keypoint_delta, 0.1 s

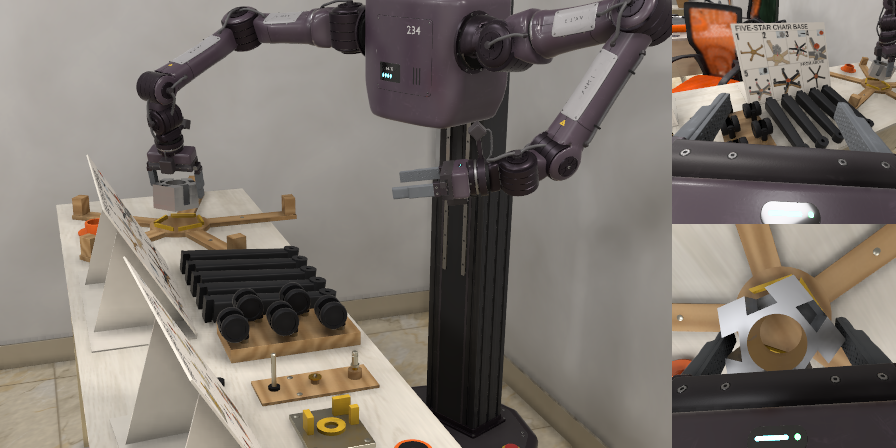R -392 636 2216, 6 95 29, 98 1 -22, 105. L 121 455 1627, -97 15 17, 17 2 98, 110. Base. Camera 735, 0 31 95, 100 0 0

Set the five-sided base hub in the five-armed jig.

R499520504523497514495496502 L501500500 B500500500
